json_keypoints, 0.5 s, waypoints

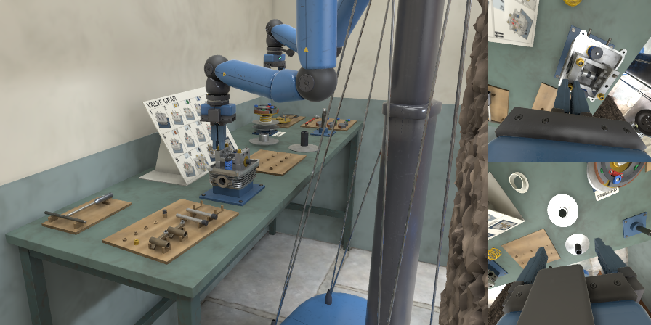R 563 -394 264, 0 0 -100, 0 -100 0, 94. L 367 205 156, 0 0 -100, -93 -38 0, 9. Base. Camera -435 1143 484, 58 -76 -30, -80 -60 0
{"right": {"points": [562.8, -393.7, 384.3, 562.7, -336.7, 264.3, 562.7, -450.7, 264.3]}, "left": {"points": [366.5, 204.4, 276.2, 353.4, 199.5, 156.2, 380.2, 210.3, 156.3]}, "base": [0.0, 0.0, 0.000]}

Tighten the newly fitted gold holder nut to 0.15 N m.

{"right": {"points": [562.3, -393.5, 384.6, 562.3, -336.5, 264.6, 562.3, -450.5, 264.6]}, "left": {"points": [366.0, 204.1, 276.0, 359.0, 211.2, 156.0, 373.4, 197.3, 156.0]}, "base": [0.0, -0.2, 0.000]}
